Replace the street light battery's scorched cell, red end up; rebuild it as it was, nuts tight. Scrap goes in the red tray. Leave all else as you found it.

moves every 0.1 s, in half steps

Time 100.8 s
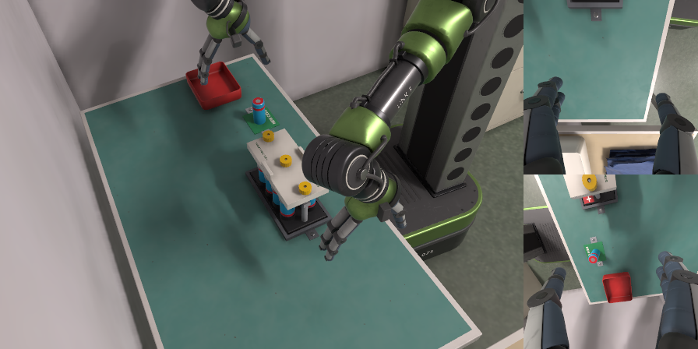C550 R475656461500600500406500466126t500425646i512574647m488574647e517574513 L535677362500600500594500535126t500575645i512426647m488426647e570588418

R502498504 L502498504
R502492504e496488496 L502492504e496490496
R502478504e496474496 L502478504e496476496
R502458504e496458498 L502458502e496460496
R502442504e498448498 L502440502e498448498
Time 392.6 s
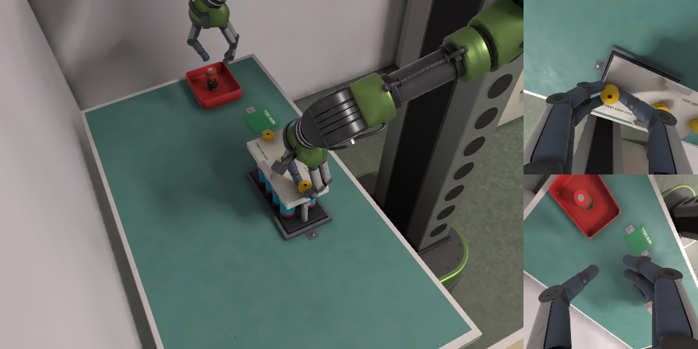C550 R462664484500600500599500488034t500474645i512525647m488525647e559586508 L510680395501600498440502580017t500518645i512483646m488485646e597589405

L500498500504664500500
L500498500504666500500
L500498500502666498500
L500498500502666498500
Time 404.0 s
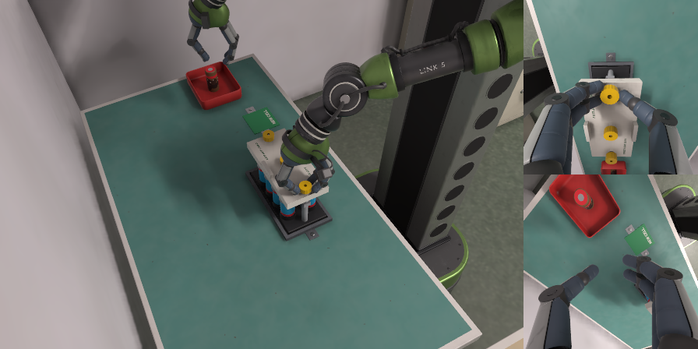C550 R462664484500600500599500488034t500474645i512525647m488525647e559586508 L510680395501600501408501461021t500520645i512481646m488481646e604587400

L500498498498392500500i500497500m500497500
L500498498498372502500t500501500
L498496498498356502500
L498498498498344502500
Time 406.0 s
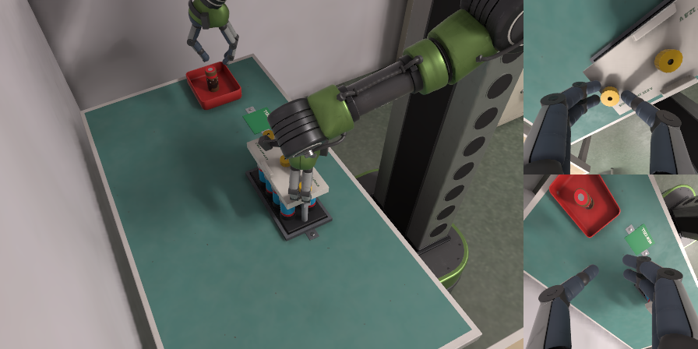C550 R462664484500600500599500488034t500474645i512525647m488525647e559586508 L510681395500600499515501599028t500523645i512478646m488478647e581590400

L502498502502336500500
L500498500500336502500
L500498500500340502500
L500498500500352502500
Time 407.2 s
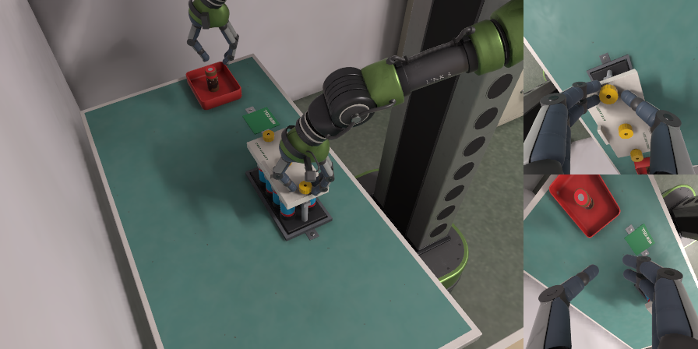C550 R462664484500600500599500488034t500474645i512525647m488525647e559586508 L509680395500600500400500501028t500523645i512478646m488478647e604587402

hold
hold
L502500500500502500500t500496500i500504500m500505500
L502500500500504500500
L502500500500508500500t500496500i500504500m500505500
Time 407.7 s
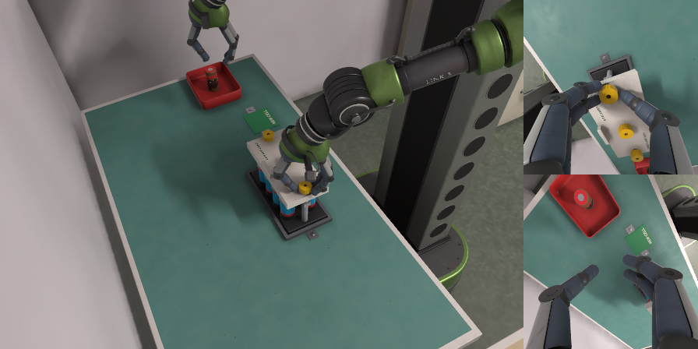C550 R462664484500600500599500488034t500474645i512525647m488525647e559586508 L509680395500600500400500501025t500522645i512479646m488480647e604587402

L502500500500516500500t500496500i500504500m500505500
L502500500500536500500t500496500i500499500m500501500
L500500502500558500500t500498499i500501499m500502499
L500500502500582500500t500494497i500504498m500504498
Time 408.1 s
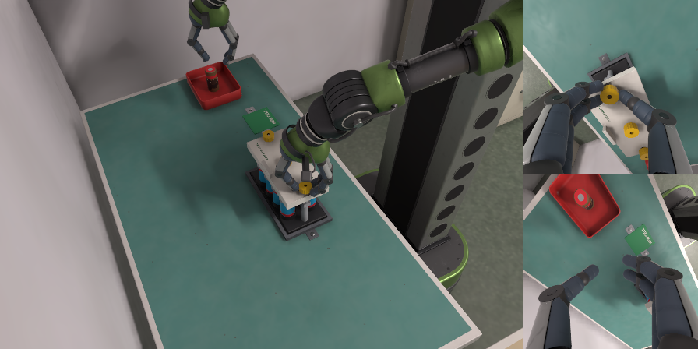C550 R462664484500600500599500488034t500474645i512525647m488525647e559586508 L510680395501600500401501516020t500519646i512481646m488483647e604587403

L500500502502602502500t500491496i500508498m500508497
L500498502502620502500t500490496
L500498502502638502500
L500498502502652502500
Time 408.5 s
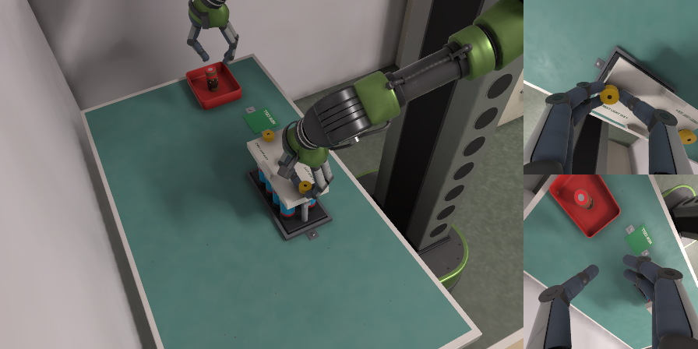C550 R462664484500600500599500488034t500474645i512525647m488525647e559586508 L510681395501600499420501560017t500518644i512483646m488484646e598588405

L500498502502660502500
L500498502502662500500t500491497
L502498500502662500500
L502496500502662498500
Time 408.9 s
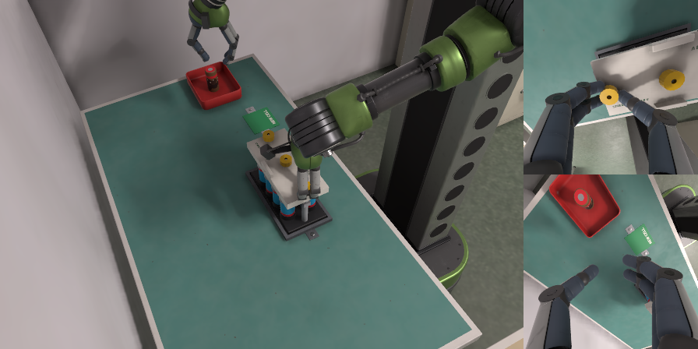C550 R462664484500600500599500488034t500474645i512525647m488525647e559586508 L510681395499600499502501600017t500518644i512483646m488484646e586590401

L502496500502662498500
L500496500500664496500
L500498498500664498500
L500498498498664498500
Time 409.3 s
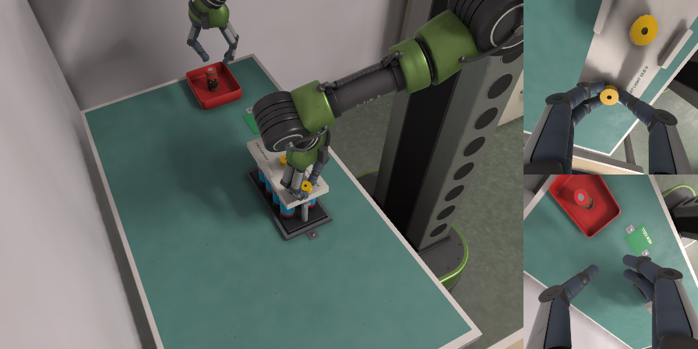C550 R462664484500600500599500488034t500474645i512525647m488525647e559586508 L510681395499600500577501563017t500518644i512483646m488484646e575590399

L500498498498662498500
L500498498498662498500
L500498498498662498500
L498498498498664500500
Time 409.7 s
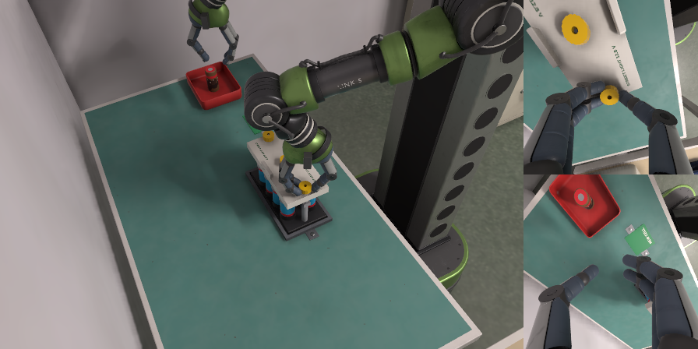C550 R462664484500600500599500488034t500474645i512525647m488525647e559586508 L510681395499600501599501483017t500518644i512484646m488484646e572590400

L498498500496664500500
L498498500496666500500
L498498500496666502500
L498498500496666502500
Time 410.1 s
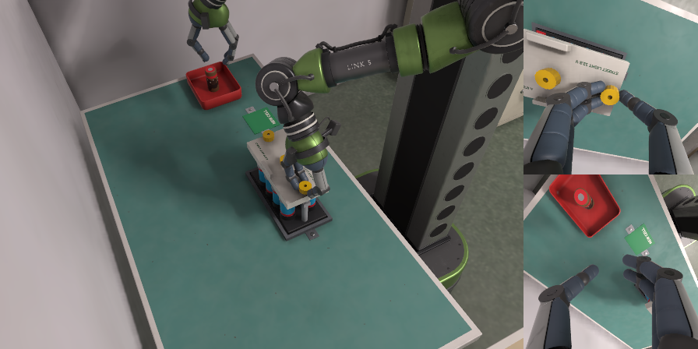C550 R462664484500600500599500488034t500474645i512525647m488525647e559586508 L510681395500600502560501420017t500518645i512484646m488484646e580590400

L498498500498664502500
L498498500498664502500
L498498500498662502500
L498498502498656504500
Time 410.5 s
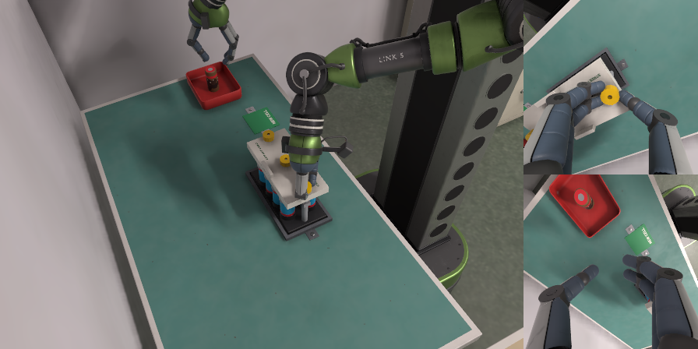C550 R462664484500600500599500488034t500474645i512525647m488525647e559586508 L510681395502600502468502405017t500518645i512484646m488484646e592589398

L498498502498646504500
L500498502500632506500
L500498502500616506500
L500498502500602506500i500505498m500505499
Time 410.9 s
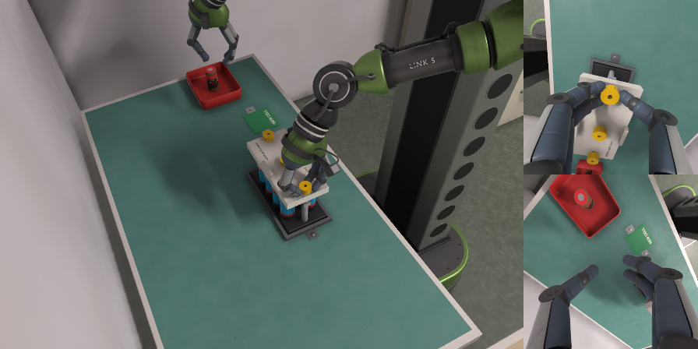C550 R462664484500600500599500488034t500474645i512525647m488525647e559586508 L510681395502600501413502451017t500518645i512484646m488485646e602588399

L498498500498574506500
L498496500498546506500
hold
L500498500500508502500
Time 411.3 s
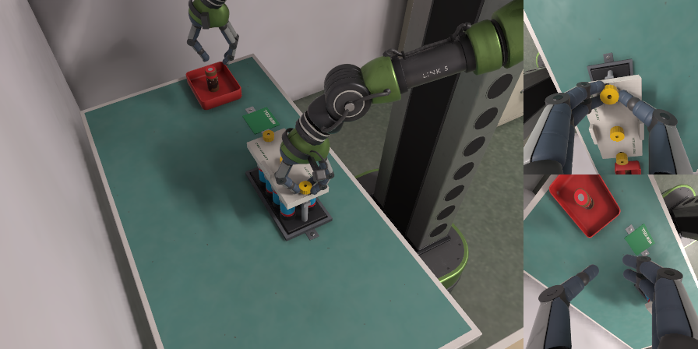C550 R462664484500600500599500488034t500474645i512525647m488525647e559586508 L510681395500600500402500481017t500518645i512483646m488484646e604587401

hold
hold
L500498500
Lt500492498
L500498500500484500500t500497499i500503499m500503499
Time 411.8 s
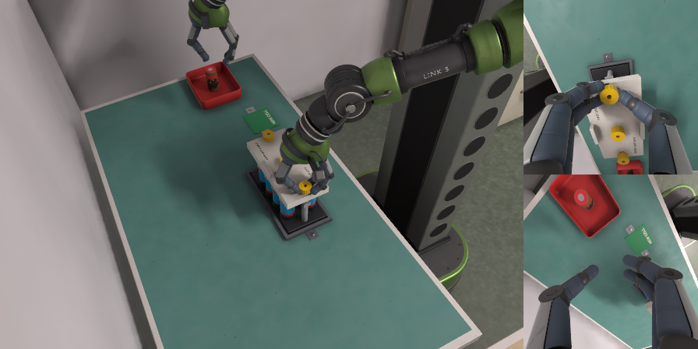C550 R462664484500600500599500488034t500474645i512525647m488525647e559586508 L510681395500600500402500482017t500518645i512483646m488484647e604587401

L500498500500460500500t500501500i500499500m500499500
L502498500500432500500t500502500i500498500m500498500
L500498500500408502500t500503500i500497500m500497500
L500498498498392502500i500497500
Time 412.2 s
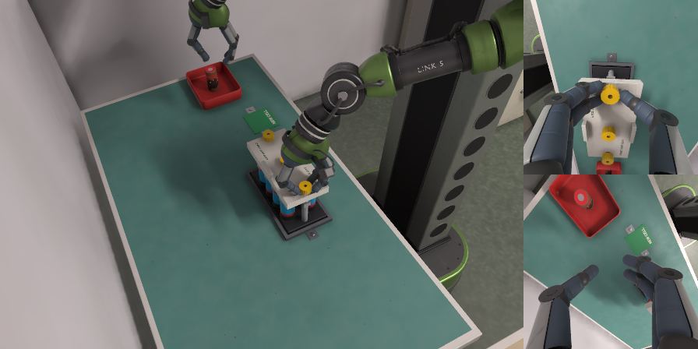C550 R462664484500600500599500488034t500474645i512525647m488525647e559586508 L510681395501600501410501456022t500521645i512481646m488482647e603587399

L498498498498372502500m500498500
L498498498498354502500
L500498498498342502500
L500498498498338500500m500497500
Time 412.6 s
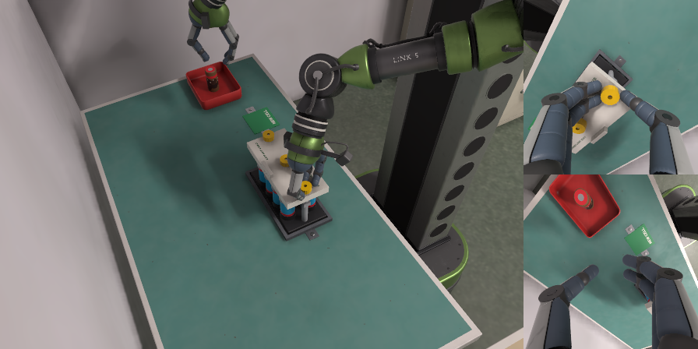C550 R462664484500600500599500488034t500474645i512525647m488525647e559586508 L510681395500600501461501408025t500522645i512479646m488480647e594589398

L502498500498336500500t500501500i500499500
L502498502498336498500m500498500
L504498502500336498500
L504498502500336498500
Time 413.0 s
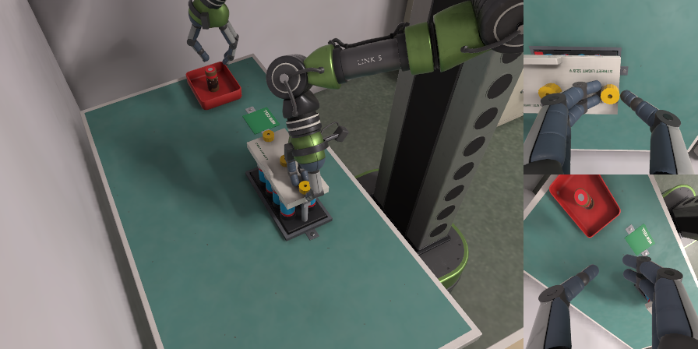C550 R462664484500600500599500488034t500474645i512525647m488525647e559586508 L510681395498600500546501411027t500523645i512478646m488478647e581590400

L504498502502336498500
L504498502502336496500
L502498502502336496500
L502498502502336498500
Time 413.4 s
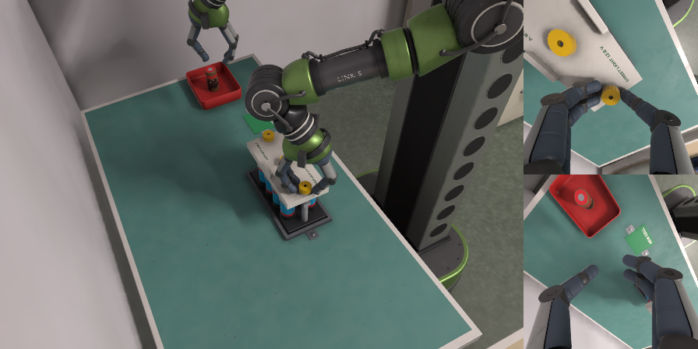C550 R462664484500600500599500488034t500474645i512525647m488525647e559586508 L510681395499600500598501478028t500523645i512478646m488478647e573590400

L502498502500336498500
L502498502500336498500
L502498502502336498500
L502498502502336498500
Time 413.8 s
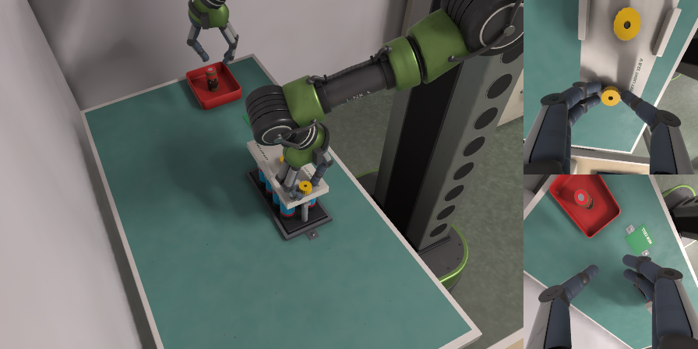C550 R462664484500600500599500488034t500474645i512525647m488525647e559586508 L510681395499600499579501561028t500523645i512478646m488478647e574590399

L502498502502336500500
L502498502502336500500
L502498502502336500500
L502498502502336500500
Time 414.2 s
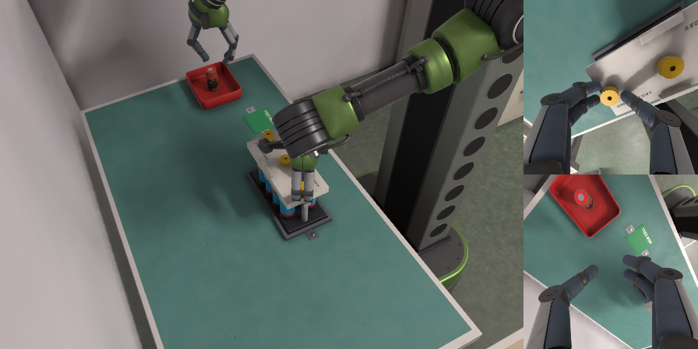C550 R462664484500600500599500488034t500474645i512525647m488525647e559586508 L510681395500600499504501600028t500523645i512478646m488478647e584590401

L502498500502336502500
L500498500500340502500
L500498500500350502500
L500498500498362502500
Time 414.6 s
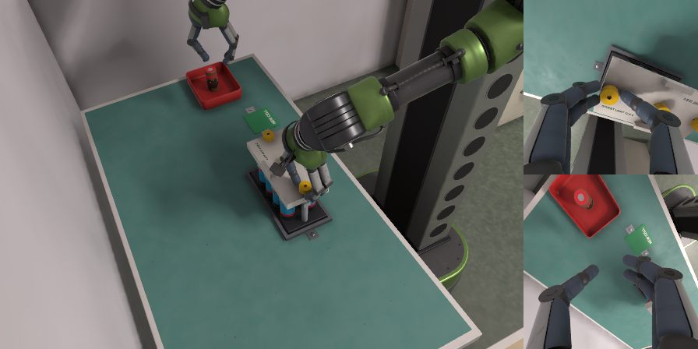C550 R462664484500600500599500488034t500474645i512525647m488525647e559586508 L510681395502600500427501568028t500523645i512478646m488478647e597589405

L500498500498380504500
L498498500498396504500
L498498500500414504500t500501501
L496498502500440504500
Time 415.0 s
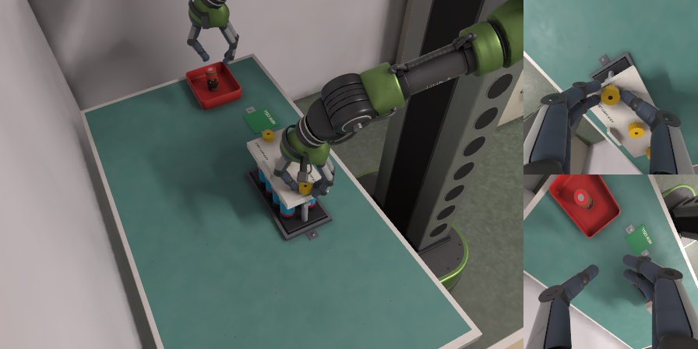C550 R462664484500600500599500488034t500474645i512525647m488525647e559586508 L510681395501600500401501515028t500523645i512478646m488478647e604587403

L498498502
hold
hold
hold
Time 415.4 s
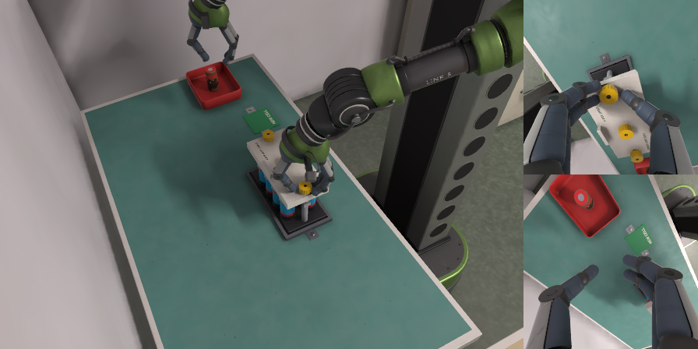C550 R462664484500600500599500488034t500474645i512525647m488525647e559586508 L509680395500600500400500500029t500524646i512478646m488478647e604587402

hold
L502500500500502500500t500494500i500504501m500505500
L502500500500504500500
L502500500500510500500t500494500i500505500m500505500
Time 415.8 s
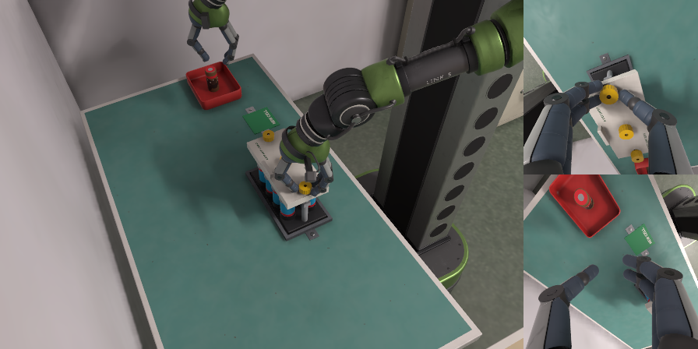C550 R462664484500600500599500488034t500474645i512525647m488525647e559586508 L510680395500600500400500501021t500519646i512481647m488481647e604587402

L502498502500516500500
L502498502500536500500t500496498i500503499m500503499
L502500502500558500500t500492497i500506498m500506498
L502500502502582500500t500489495i500508497m500508497
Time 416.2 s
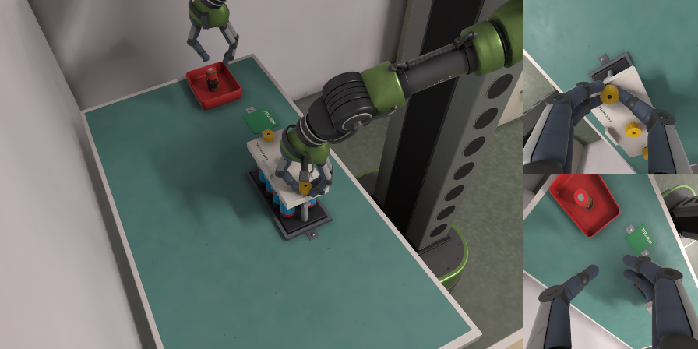C550 R462664484500600500599500488034t500474645i512525647m488525647e559586508 L510681395501600499402501521018t500518646i512483647m488483646e604587403

L500498502502602500500m500507497
L500498502502620502500t500488496i500508498m500507498
L500498504502638502500i500507498
L502498502502650502500
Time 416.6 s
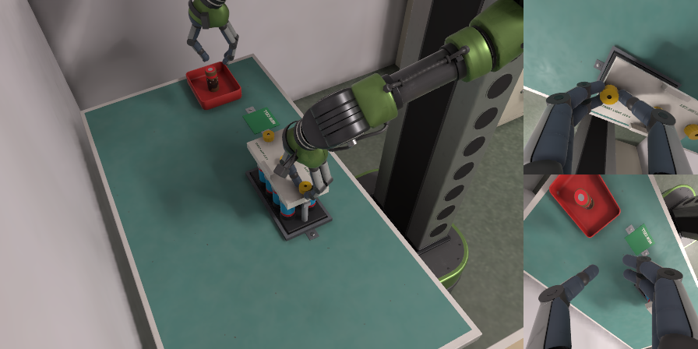C550 R462664484500600500599500488034t500474645i512525647m488525647e559586508 L510681395501600499426501568017t500517645i512483647m488484646e598588405

L502498502502658502500
L502498502502662500500
L502498500502664500500
L502498500502664498500
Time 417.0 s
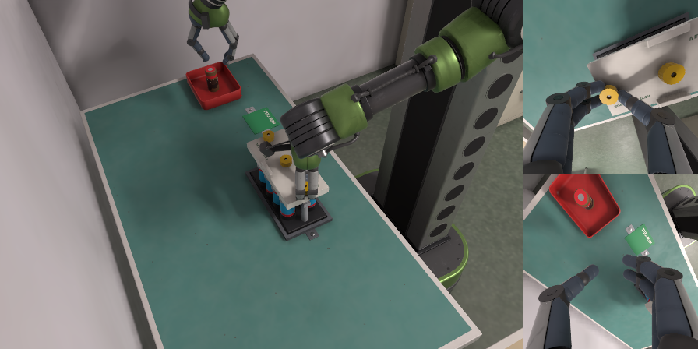C550 R462664484500600500599500488034t500474645i512525647m488525647e559586508 L510681395499600499513501599016t500517645i512483647m488483647e586590401

L502498500502662498500
L502498500500662498500
L502498498500662498500
L500498498500662498500
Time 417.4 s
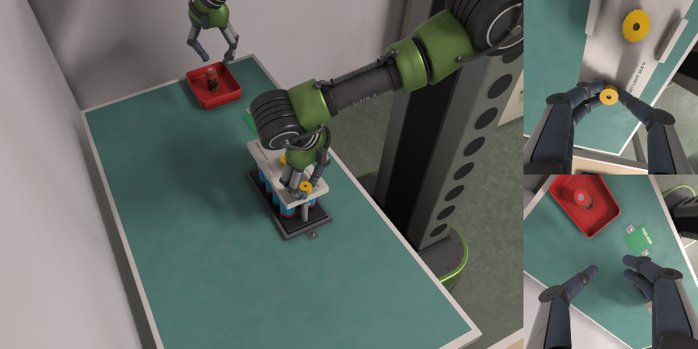C550 R462664484500600500599500488034t500474645i512525647m488525647e559586508 L511681395499600500584501555016t500517645i512483647m488483647e575590399

L500498498498662498500
L500498498498664498500
L498498498498664500500
L498498500498664500500
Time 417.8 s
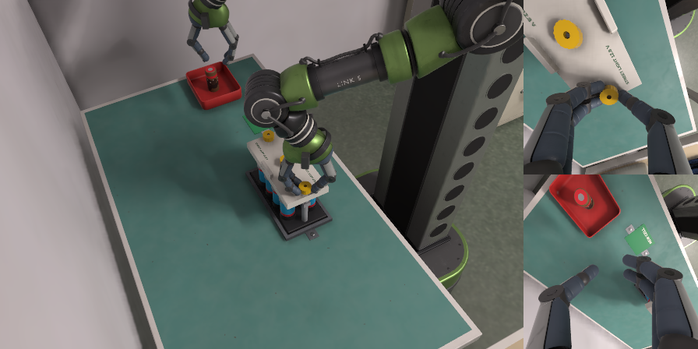C550 R462664484500600500599500488034t500474645i512525647m488525647e559586508 L511681395500600501596501472017t500517645i512483647m488483647e572590400

L498498500498664500500
L498498500498664502500
L498498500498666502500
L498498500498666502500
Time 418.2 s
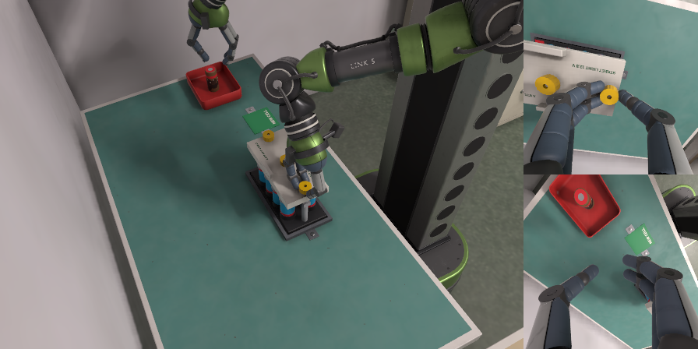C550 R462664484500600500599500488034t500474645i512525647m488525647e559586508 L510681394500600502542502409017t500517646i512483647m488484647e580590400

L496498500496666502500
L498498502498664504500
L498498502498662504500
L498498502498656504500
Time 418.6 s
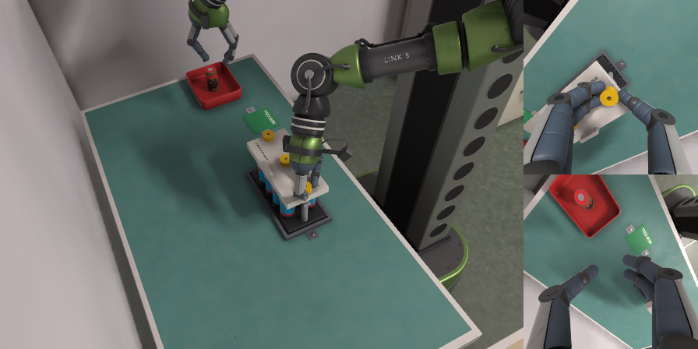C550 R462664484500600500599500488034t500474645i512525647m488525647e559586508 L511681394502600501459502409017t500518646i512486646m488482647e593589398

L494498504500646506500
L498500504500472500500
hold
L490500510i500502499m500510497
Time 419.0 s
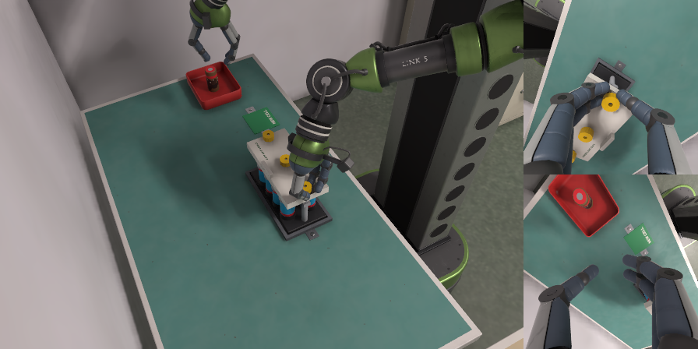C550 R463663483500600500599500488034t500474645i512525647m488525647e559586508 L513681393504600502447504416013t500516645i512490644m488482646e598589398

hold
hold
hold
L500500500500502500500
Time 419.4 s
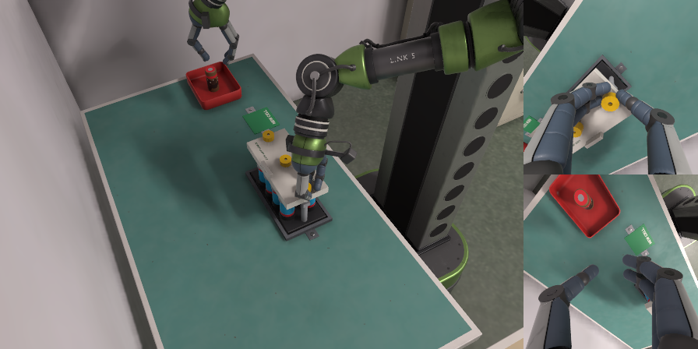C550 R462664484500600500599500488034t500474645i512525647m488525647e559586508 L512681394504600501461503408012t500516645i512492644m488482646e595589398

hold
hold
hold
hold
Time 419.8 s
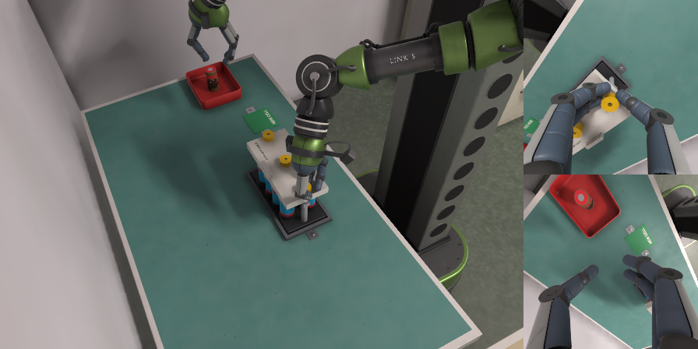C550 R462664484500600500599500488034t500474645i512525647m488525647e559586508 L513681393505600501459503409011t500515645i512492644m488482646e595589398

L500500500500500500500
hold
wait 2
Lt500495498m500506498
Lt500499500m500501500
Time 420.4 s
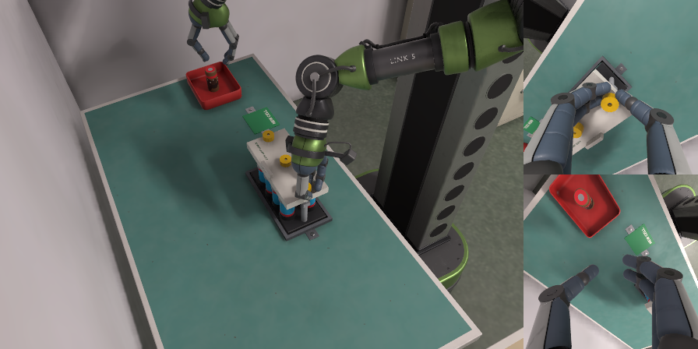C550 R462664484500600500599500488034t500474645i512525647m488525647e559586508 L513681393505600502460504409012t500516646i512492644m488481647e595589398

Lt500501500i500499500m500499500
Lt500503500i500497500m500498500
Lt500504499i500495500m500497500
Lt500507500i500491501m500494500
Lt500510500i500487502m500489500
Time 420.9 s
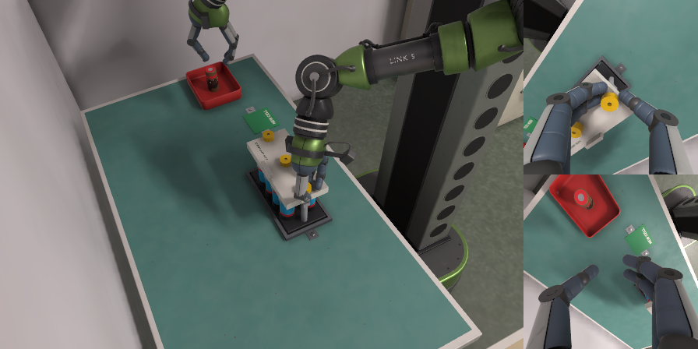C550 R462664484500600500599500488034t500474645i512525647m488525647e559586508 L512681393505600501459503409023t500522645i512485644m488477646e595589398

Li500488502m500488500
Li500491502m500490500
Li500494501m500493500
Lm500499500
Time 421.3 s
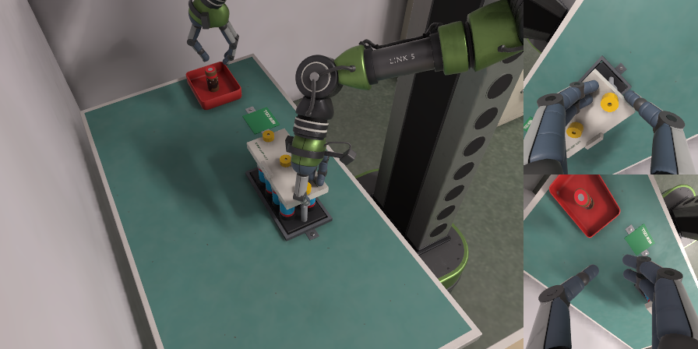C550 R462664484500600500599500488034t500474645i512525647m488525647e559586508 L513681393505600501459503409040t500528645i512475646m488467646e595589398

Lm500503500
Lm500506500
hold
Lm500505500
hold
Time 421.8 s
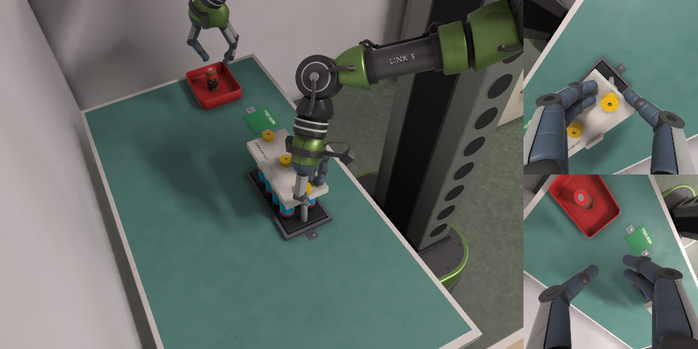C550 R462664484500600500599500488034t500474645i512525647m488525647e559586508 L512681393505600501459503409038t500528645i512473646m488472646e595589398

hold
L490498506498502506500
L480496510498502512500
L476496512498504514500
L480496508498504512500
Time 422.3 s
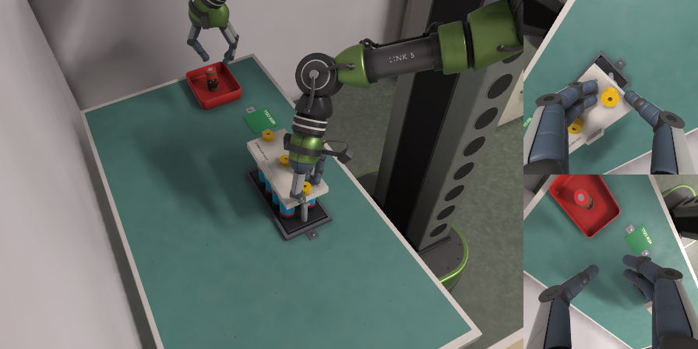C550 R462664484500600500599500488034t500474645i512525647m488525647e559586508 L510681394501600500458501409038t500528645i512473646m488473646e595589398

L486498506498504508500
hold
Lm500499500
L500498502500502502500
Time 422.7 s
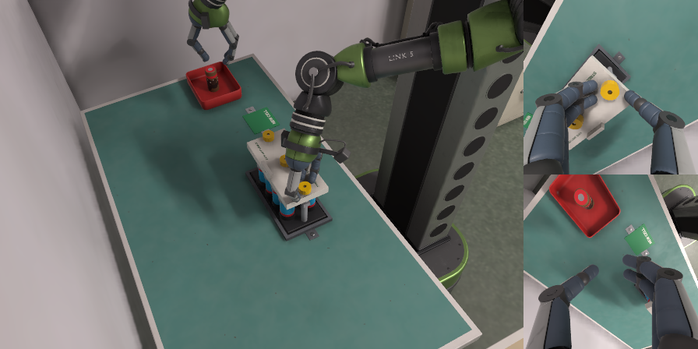C550 R462664484500600500599500488034t500474645i512525647m488525647e559586508 L508680395498600500457499410038t500528645i512473646m488474646e594589398

L500498500
hold
hold
hold
L506500498500478498500t500495500i500504500m500505500
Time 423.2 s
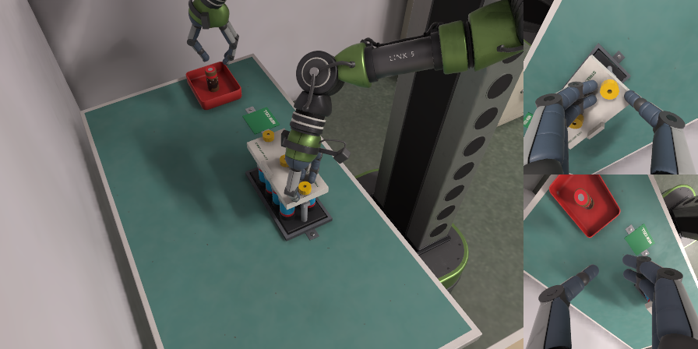C550 R462664484500600500599500488034t500474645i512525647m488525647e559586508 L508680395497600500456498410038t500528645i512473646m488473646e595589398

L512502496502450496500
L512502498502410496500
L508500500502378496500t500497499i500502500
L504500500502356498500t500499500
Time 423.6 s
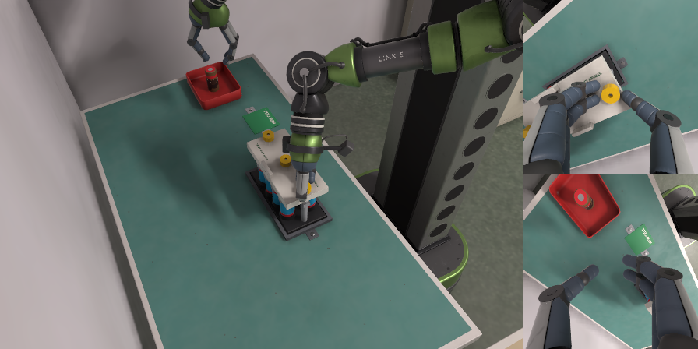C550 R462664484500600500599500488034t500474645i512525647m488525647e559586508 L509681395498600500483500401029t500523645i512477646m488477646e589590399

L502498500500344498500
L502498500500340498500
L504496500500340498500t500501500
L504498500500340498500
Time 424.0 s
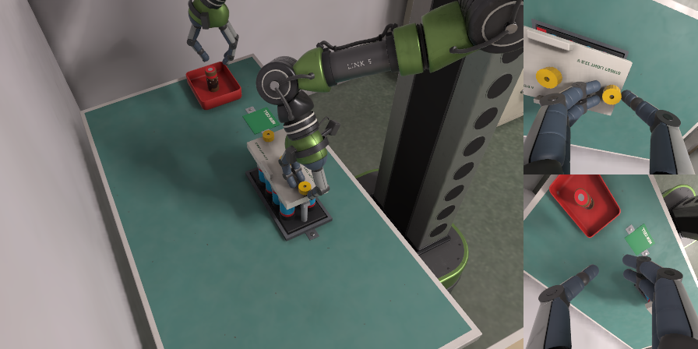C550 R462664484500600500599500488034t500474645i512525647m488525647e559586508 L510681395498600500569501427028t500523645i512478646m488478646e577590400

L504498502500340498500
L502498502502338498500
L502498502502338498500
L500496506504338498500t500496499
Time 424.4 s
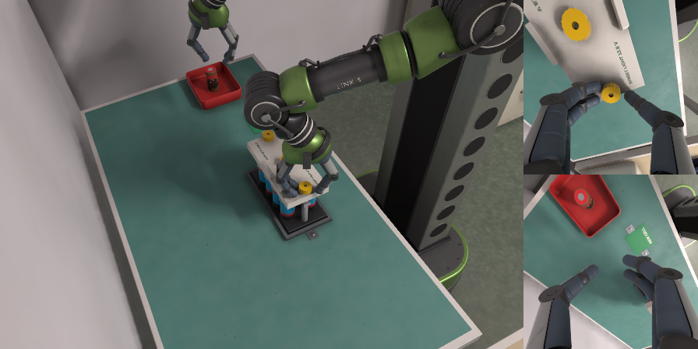C550 R462664483500600500599500488034t500474645i512525647m488525647e559586508 L510681393499600498600501505034t500528646i512478646m488478646e572590399

L500498514504338500500i500501500m500502500
L496500524506336502500t500491498i500504500m500505499
L488504530504334504500t500489497i500506499m500508498
L476506532504332508500m500507498
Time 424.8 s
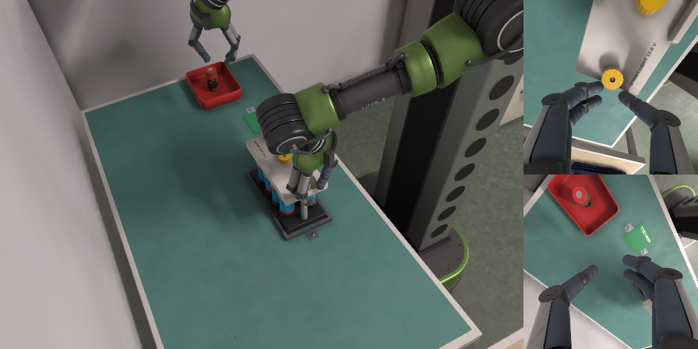C550 R463663482500600501599500489034t500474645i512525647m488525647e559586508 L515680392502600498564500577015t500514641i512482645m488482646e578590399

L464506525502330508500t500508504i500496502m500496501
L476502514502334506500t500510504i500500501
L484500504502358506500t500510504
L496498500502406504500t500504502i500506499m500497501
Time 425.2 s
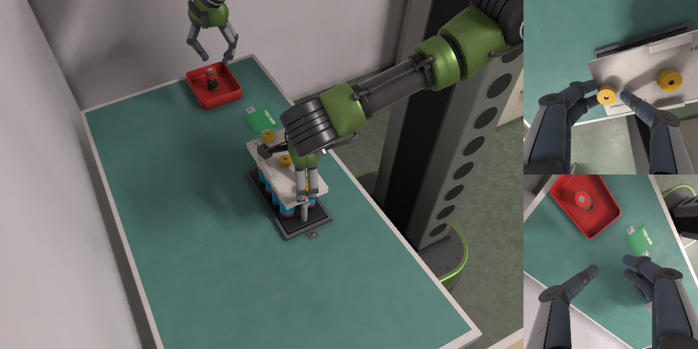C550 R461664485500600500599500488034t500474645i512525647m488525647e559586508 L509681396501600499482501598030t500523645i512475648m488477647e587590402

Lt500501500i500505499
L504500498500482504500i500502499
Li500500499
L500500500t500499500i500499500
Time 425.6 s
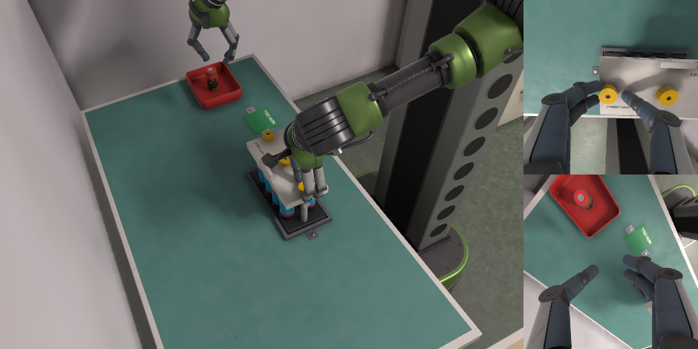C550 R462663484500600500599500488034t500474645i512525647m488525647e559586508 L510681395500600500462500593029t500524646i512479646m488477647e591589403

hold
L500500502500500500500t500501500i500498501m500499500
L502500500500484500500t500502500i500498500
L504498498500464500500
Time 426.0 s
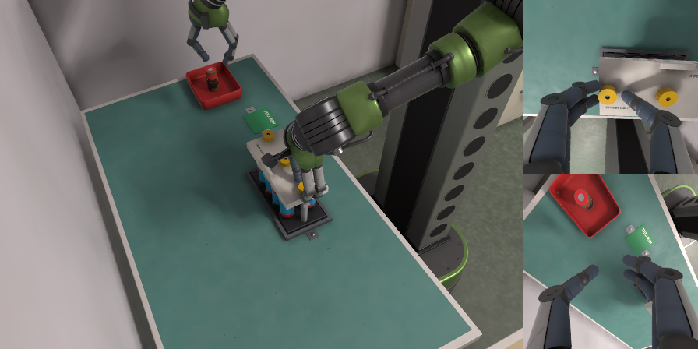C550 R462664484500600500599500488034t500474645i512525647m488525647e559586508 L509681396500600500462500592030t500524646i512477647m488477647e591589403

L504498496500430500500
L504498498500400500500
L502500498500382500500
L502500500500378500500
